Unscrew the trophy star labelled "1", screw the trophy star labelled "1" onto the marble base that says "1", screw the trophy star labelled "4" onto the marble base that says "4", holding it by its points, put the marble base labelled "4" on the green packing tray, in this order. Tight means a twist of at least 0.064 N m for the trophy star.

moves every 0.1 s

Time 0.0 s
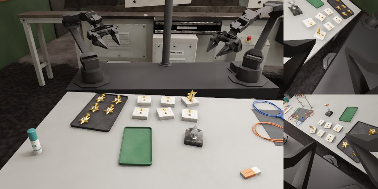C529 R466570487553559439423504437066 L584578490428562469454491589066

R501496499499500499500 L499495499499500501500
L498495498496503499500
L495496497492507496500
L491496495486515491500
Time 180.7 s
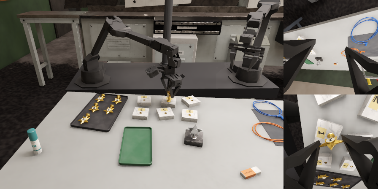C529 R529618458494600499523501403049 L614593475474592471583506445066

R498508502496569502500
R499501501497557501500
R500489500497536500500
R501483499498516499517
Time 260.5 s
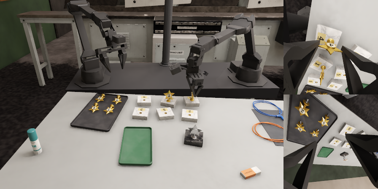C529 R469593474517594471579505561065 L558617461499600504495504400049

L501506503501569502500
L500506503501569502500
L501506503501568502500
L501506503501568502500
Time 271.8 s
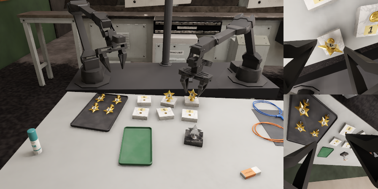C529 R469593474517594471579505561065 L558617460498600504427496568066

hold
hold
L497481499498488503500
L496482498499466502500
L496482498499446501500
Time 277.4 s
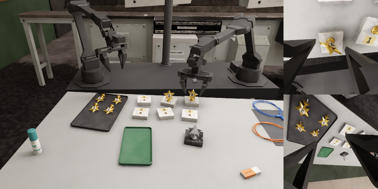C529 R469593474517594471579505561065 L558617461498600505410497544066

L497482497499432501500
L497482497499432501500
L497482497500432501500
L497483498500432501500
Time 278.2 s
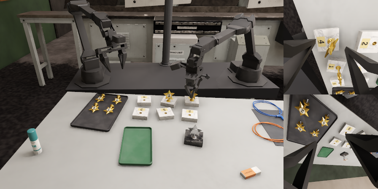C529 R469593474517594471579505561065 L558617461498600504464503407066

L496483498500432501500
L496482498500431501500
L496482498500431501500
L496482498500432501500
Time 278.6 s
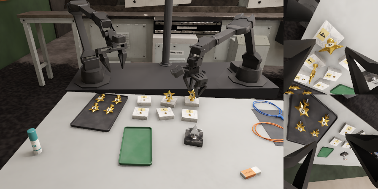C529 R469593474517594471579505561065 L558617461498600504532505405066

L496483498499444502500
L496483498499465502500
L496483498498484503500
hold
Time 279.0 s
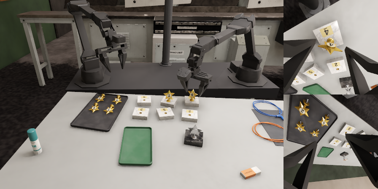C529 R469593474517594471579505561065 L558617461498600504574504432066

hold
hold
L496483498498499504460
L496483498498499504460
L496483498497499503460
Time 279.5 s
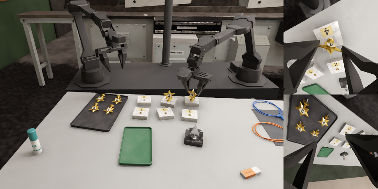C529 R469593474517594471579505561065 L558617461498600504574504433049

L496483497497500503490
L498489499498500502490
L501500501500500499490
L503506502501513499500
L503507503501534500500
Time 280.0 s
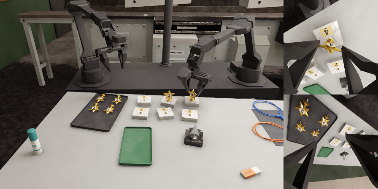C529 R469593474517594471579505561065 L558617461498600504570504428049

L503507503501555501500
L503508503501565501500
L504508503501568501500
L504508503501568501500
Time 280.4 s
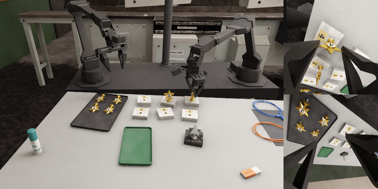C529 R469593474517594471579505561065 L558617461499600504515504401049

L503508503501568501500
L503507503501568502500
L503507503501568502500
L503507503501569502500
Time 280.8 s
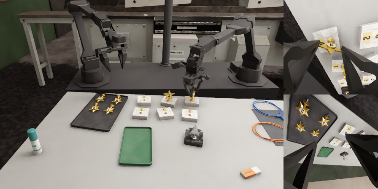C529 R469593474517594471579505561065 L558617461499600504433502426049

L503507503501568502500
L503507503501568502500
L503507503501568501500
L503507503501568501500
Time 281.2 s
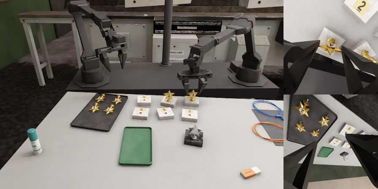C529 R469593474517594471579505561065 L558617461499600504401499485049

L503506503501568501500
L503506503501569501500
L501500502500557502500
L498488499498536504500
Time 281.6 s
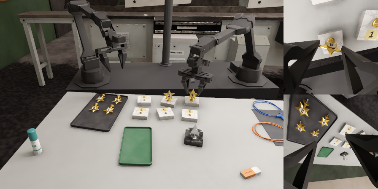C529 R469593474517594471579505561065 L558618461499600504422497562049

L496483498497517505517
L496482498
hold
hold
L497482498498487503500
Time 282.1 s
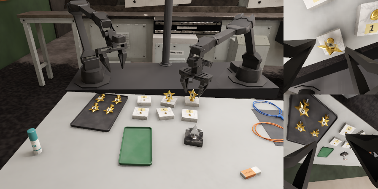C529 R469593474517594471579505561065 L558617461498600504428496569066

L497482498499466503500
L497482498499446502500
L497482498500435502500
L497482498500432502500
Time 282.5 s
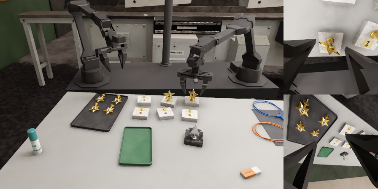C529 R469593474517594471579505561065 L558617461498600504407497536066

L497482498500431501500
L497482498500431501500
L497482497500431501500
L497482497500432501500
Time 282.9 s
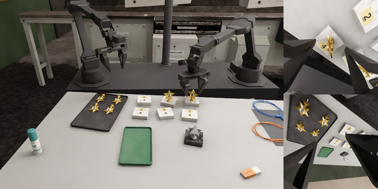C529 R469593474517594471579505561065 L558617461498600504413500450066

L497482497500432501500
L497482497500432501500
L497482497500432501500
L496482496500432501500
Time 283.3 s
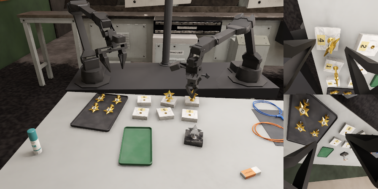C529 R469593474517594471579505561065 L558617461498600504465503407066

L496482496500432501500
L497483496500431501500
L497484497500431501500
L498484497499443502500
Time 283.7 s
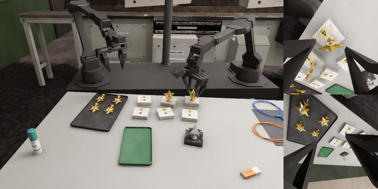C529 R469593474517594471579505561065 L558617461498600504550505413066

L497484497499464502500
hold
L498484497
hold
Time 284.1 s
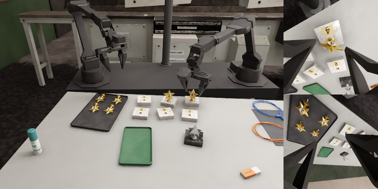C529 R469593474517594471579505561065 L558617461498600504574504433066

hold
L498485497498499503460
L498485497498499503460
L498485497498499503460
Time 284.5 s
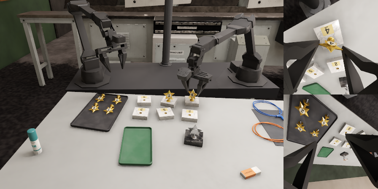C529 R469593474517594471579505561065 L558617461498600504574504433050

L497485497497500503490
L499491499498500502490
L502503501500500499490
L503509502501512499500
L503509502501534500500
L503509502500554500500
L503509502500565501500
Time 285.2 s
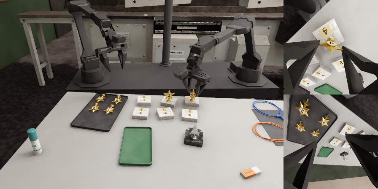C529 R469593474517594471579505561065 L558617461498600504551505414050

L504509502500568501500
L504509502500568501500
L504509501500568501500
L504509501500568501500
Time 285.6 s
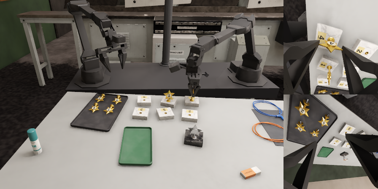C529 R469593474517594471579505561065 L558617461498600504476503403050

L504509500500568501500
L504508500500568501500
L504508499500568501500
L503508499500568502500
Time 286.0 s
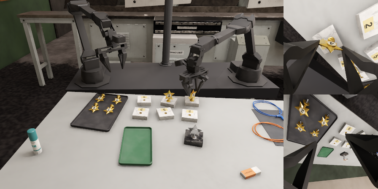C529 R469593474517594471579505561065 L558617461498600504414501449050

L503507499500568502500
L503507499500568502500
L503507499500568502500
L502507500500568502500
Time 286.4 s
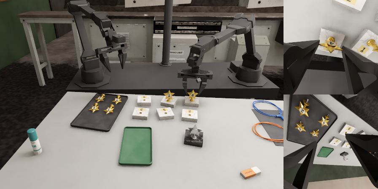C529 R469593474517594471579505561065 L558617461498600504403497524050

L500502498499557503500
L497491496497536504500
L495486495496516505516
L495485495
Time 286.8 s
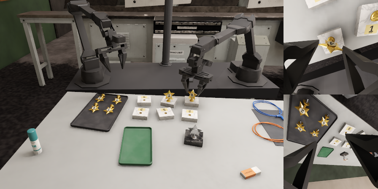C529 R469593474517594471579505561065 L558617461498600504427496568066

hold
hold
L497485497498488503500
L497485497499466503500
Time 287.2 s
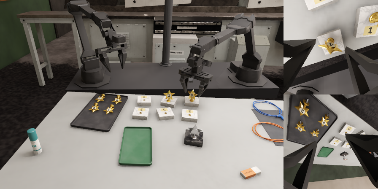C529 R469593474517594471579505561065 L558617460497600503423496564066

L497485497500446502500
L497485497501435502500
L497485498501432502500
L497485498501431501500
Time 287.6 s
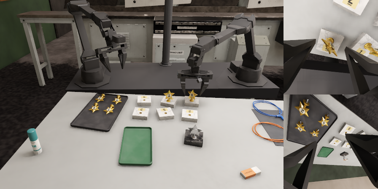C529 R469593474517594471579505561065 L558617460497600504400497497066

L497485498501431501500
L497485498501431501500
L497485498501432501500
L497485497501432501500
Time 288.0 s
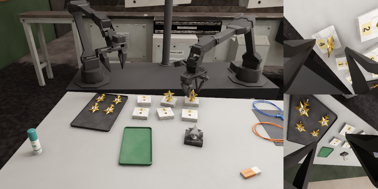C529 R469593474517594471579505561065 L558617460497600504425500434066

L497485497501432501500
L497485497501432501500
L497485497501431501500
L497485497501431501500
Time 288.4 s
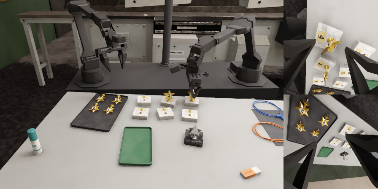C529 R469593474517594471579505561065 L558617460497600504503504400066

L497486497501431501500
L497486497501431501500
L497487497500443502500
L497487497499464502500
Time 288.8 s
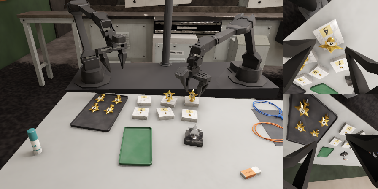C529 R469593474517594471579505561065 L558617460497600503569505427066

hold
hold
hold
hold
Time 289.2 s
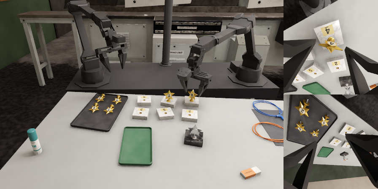C529 R469593474517594471579505561065 L558617460497600503574505433066

L498487498498500503460
L498487498498500503460
L497487498498500503460
L497487498498500503490
L499493499499500502490
L502503501500500499490
L503508502501511498500
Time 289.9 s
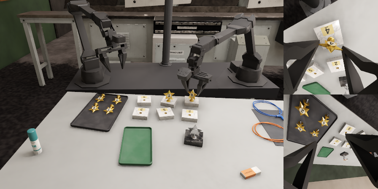C529 R469593474517594471579505561065 L558617460497600503574505433050

L503509502500531499500
L503509502500550500500
L503508502500561500500
L504508502500564500500
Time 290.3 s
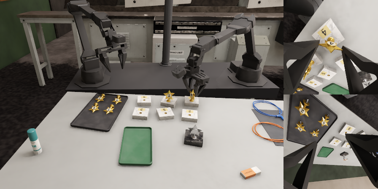C529 R469593474517594471579505561065 L557617460497600503538504408050

L504508502500563500500
L504508502500563500500
L504508501500563500500
L505510502500557500500
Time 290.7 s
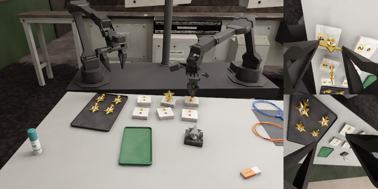C529 R469593474517594471579505561065 L557617461497600503467502406050

L506514502502545498500
L507516503502533498500
L507516503502526497500
L507516503502522497500
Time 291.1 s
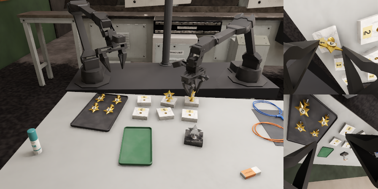C529 R469593474517594471579505561065 L558617461497600504429501429050

L507516502502518497500
L507515502502514497500
L506513502502509497490
L505513502502505497490
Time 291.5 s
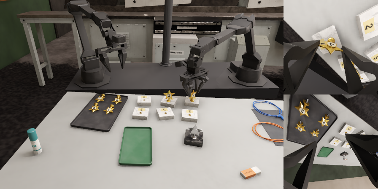C529 R469593474517594471579505561065 L558618461498600504420501441048

L505513502502503497490
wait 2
R511495492498501499500 L502504500500503499500
R522495485 L499496498499503501518
R537493477496502499500 L498494497
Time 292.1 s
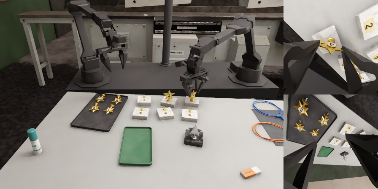C529 R471593472517594471580505560065 L558618461498600504419501442060

R548491472495501498500 L498491497498502502500
R556490471494501498500 L497479496497500503500
R562492470493500498500 L497465494496500505500
R566496472493500498500 L499449494496496506500
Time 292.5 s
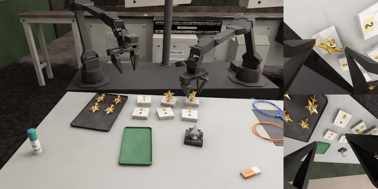C529 R483592465516593467581506558065 L558618461499600504418501443066

R569500474493500497500 L505436494495491507500
R570502478493500496500 L515432495494480509500
R571504482493500496500 L525436496493471510500
R572504487493500496500 L536444499494463511500
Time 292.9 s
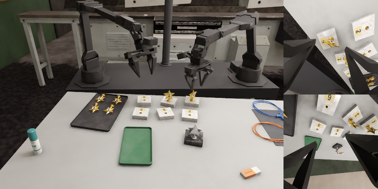C529 R505593457518590461582508557065 L562606460495600501429497430066

R573505491494499495500 L543451502495458511500
R572507495494499495500 L547455505496455512500
R571510498494499494500 L549459507496454513500
R570513502494499494500 L549464510496454513500
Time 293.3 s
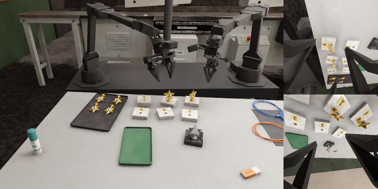C529 R526597454521587456583508556065 L575597460488599495470491405066

R569515507494498493500 L550469512497454513500
R568515512494498493500 L550473515497454514500
R565514515494498493500 L550477516498455514500
R555510515495498494500 L550481519498455515500
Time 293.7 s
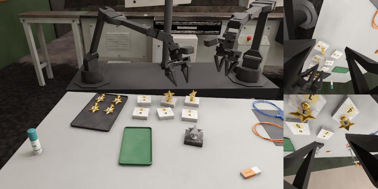C529 R546605457526584452583507556065 L590592464481597487523491403066

R544506513496498495500 L550485521498455516500
R529500508 L550490524499456516500
L548494524499458516500
L540497521499465514500
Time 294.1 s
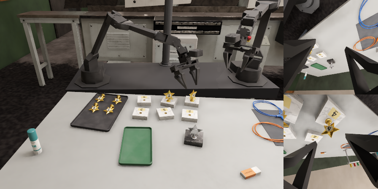C529 R556609460528582451582506557065 L606591471477595478567499426066

L529499516499473511500
L518498510498483508500
hold
hold
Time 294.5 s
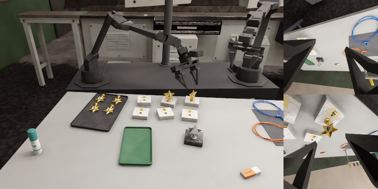C529 R557609460528582451582506557065 L613592475475593473583506444066

L502494501
hold
hold
R504494496
R504499493499500498500
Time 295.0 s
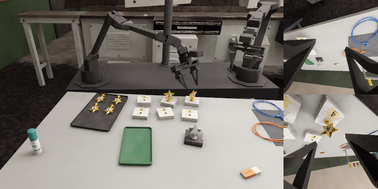C529 R557609460528582451582506557065 L613592475475593472583506445066

R505504490
R505508487
R505510488499501498500
R505509489
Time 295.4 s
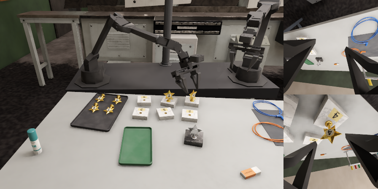C529 R557614458528583451582506557065 L613593475475593472583506445066

R506506491
R506501492
hold
R505493495
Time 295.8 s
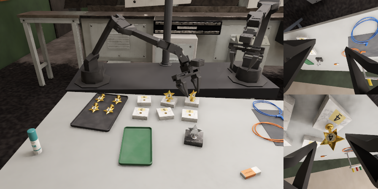C529 R558618457527583451582506556065 L613593475475593472583506445066

hold
hold
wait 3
R503490496499500497460
R503490496499500497460
